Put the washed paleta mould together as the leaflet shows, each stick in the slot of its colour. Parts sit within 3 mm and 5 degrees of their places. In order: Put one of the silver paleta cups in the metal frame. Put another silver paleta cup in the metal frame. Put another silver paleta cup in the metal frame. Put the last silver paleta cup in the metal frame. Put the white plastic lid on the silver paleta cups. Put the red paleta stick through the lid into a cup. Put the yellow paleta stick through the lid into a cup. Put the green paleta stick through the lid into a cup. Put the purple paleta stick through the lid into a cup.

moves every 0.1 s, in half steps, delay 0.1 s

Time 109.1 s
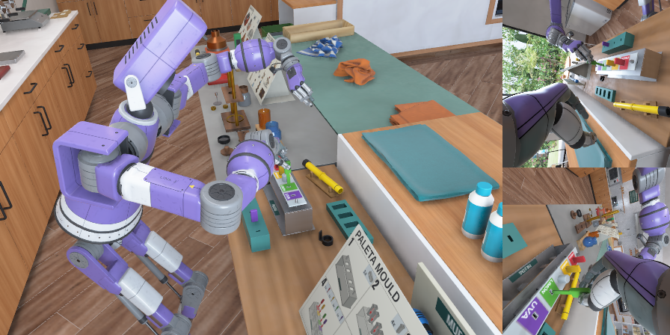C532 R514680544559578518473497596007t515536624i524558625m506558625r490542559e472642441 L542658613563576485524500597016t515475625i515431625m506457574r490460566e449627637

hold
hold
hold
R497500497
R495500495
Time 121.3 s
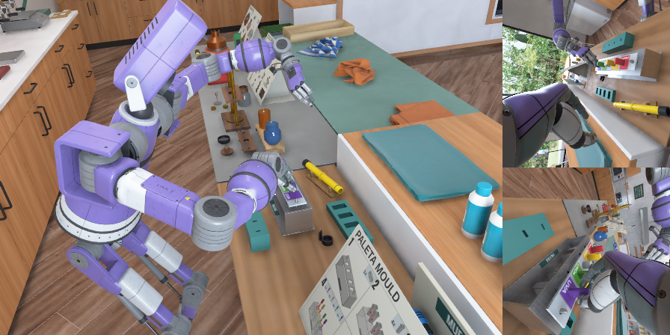C532 R517693532558580515475501597015t515532624i523562625m506562625r490542558e468647435 L542658613563576485524500597016t515475625i515431625m506457574r490460566e449628637

Rr500499505
hold
Rr500500502
Rr500500501
Rr500500501
hold
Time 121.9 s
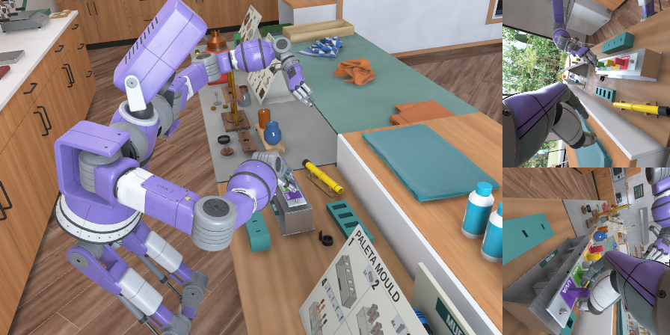C532 R517693532558580515475501597021t515529624i524565625m506565625r490540566e468647435 L542658613563576485524500597016t515475625i515431625m506457574r490460566e449628637

R500496500
R500480500
R499464498
R494456490e501468488
R491458477
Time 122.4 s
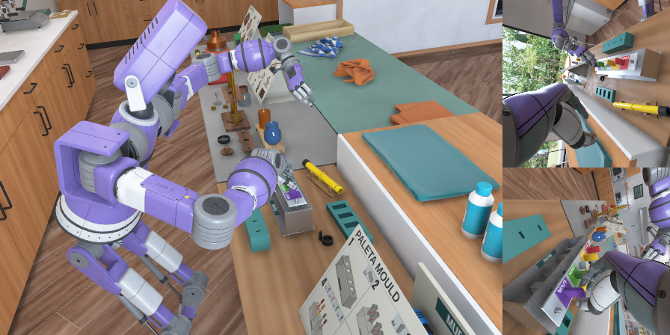C532 R517689532558580515475500597021t515529624i524565625m506565625r490540566e468645434 L542658613563576485524500597016t515475625i515431625m506457574r490460566e449628637

R482464450
R472470423500500498500
R465474409
R464480404
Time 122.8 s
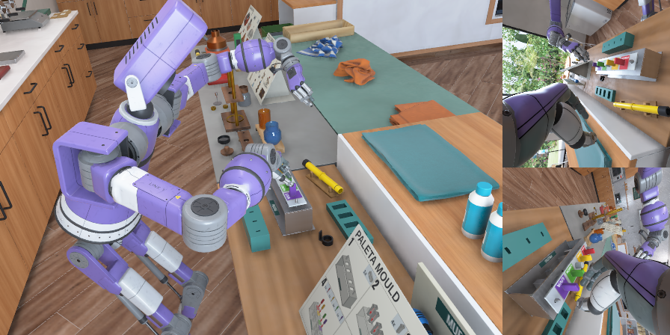C532 R513681521559580515475501597021t515529624i524565625m506565625r490540566e463640424 L542658614563576485524500597016t515475625i515431625m506457574r490460566e449627637

R463484402500500498500e425482421
R463488402
R463490402
R463490400500500498500
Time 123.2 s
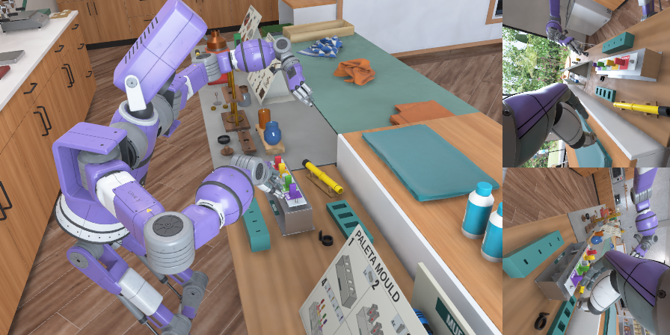C532 R505677501560579515475500597021t515529624i524565625m506565625r490540566e447637407 L542658613563576485524500597016t515475625i515431625m506457574r490460566e449627637

R463490400
R463492402
R465492402500498500500
R463494400
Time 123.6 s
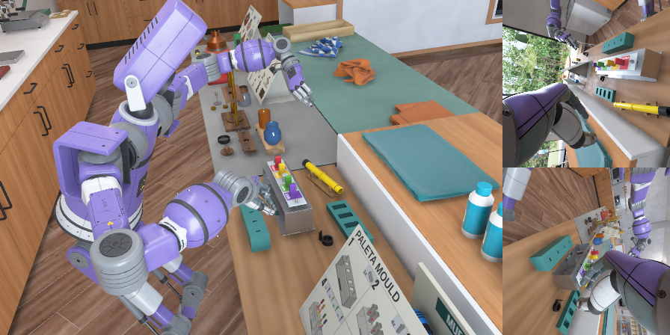C532 R497675479561578515475500597021t515529624i524565625m506565625r490540566e426636396 L542658613563576485524500597016t515475625i515431625m506457574r490460566e449627637

R463494400500500498500
R463496400
R465496402
R469498412
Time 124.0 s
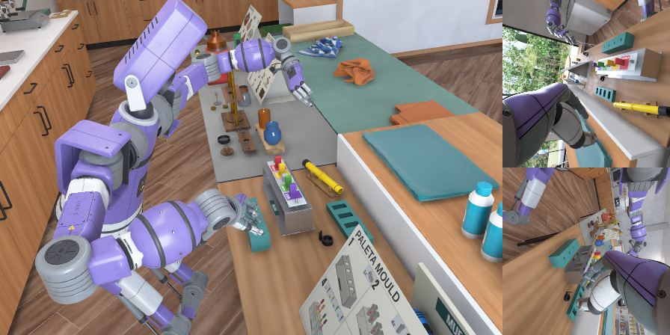C532 R489673458562577516475500597021t515529624i524565625m506565625r490540566e404633391 L542658613563576485524500597016t515475625i515431625m506457574r490460566e449627637

R476500430
R483500452
R491500477
hold
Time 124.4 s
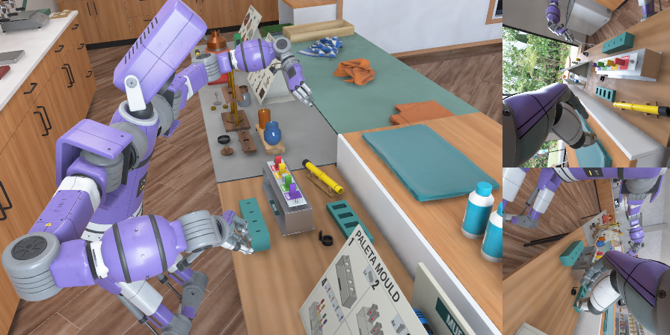C532 R483673443562577516475500597021t515529624i524565625m506565625r490540566e393630391 L542658613563576485524500597016t515475625i515431625m506457574r490460566e449627637

hold
hold
hold
hold
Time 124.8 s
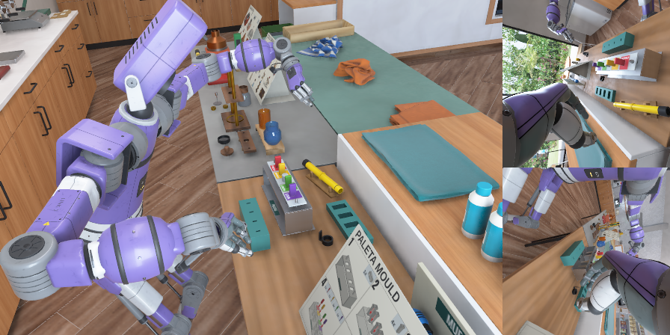C532 R483673442562577516475500597021t515529624i524565625m506565625r490540566e392630391 L542658613563576485523500597016t515475625i515431625m506457574r490460566e449627637

hold
hold
hold
hold
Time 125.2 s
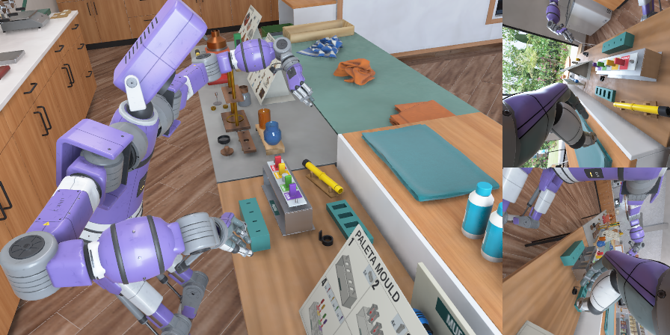C532 R483673442562577516475500597021t515529624i524565625m506565625r490540566e392630391 L542658613563576485524500597016t515475625i515431625m506457574r490460566e449627637

done
